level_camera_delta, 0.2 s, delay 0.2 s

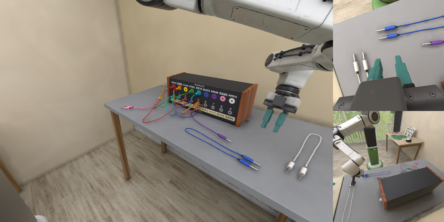R 378 321 483, -34 90 -26, -62 0 79, 30. Base. Camera 1289, -2 45 90, 100 3 0

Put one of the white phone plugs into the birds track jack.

R556538442500500500500 B500500500
